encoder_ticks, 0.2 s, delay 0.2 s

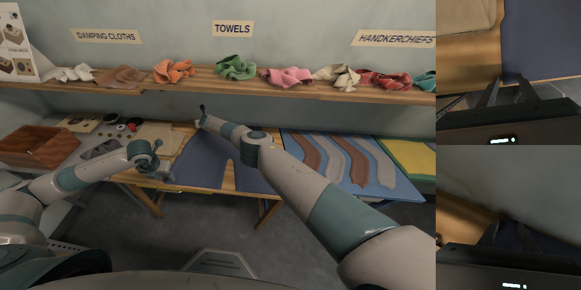R joints 70 -17 -97 25 -142 35 -123, 889 165 806, 74 17 -65, 26 -97 3, 52. L joints 34 56 -52 132 53 -93 62, 459 290 804, 17 -3 -98, 0 -100 3, 52. Torso joints 711. Base. Camera 135 11 1434, 67 6 -74, 10 -100 0
2841,1855,948,2337,435,2450,649,52,2436,2686,1459,3546,2650,989,2757,52,711,0,0,2048

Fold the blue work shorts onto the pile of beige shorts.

2835,1842,948,2305,442,2434,635,52,2430,2685,1456,3541,2641,996,2755,52,711,0,0,2048
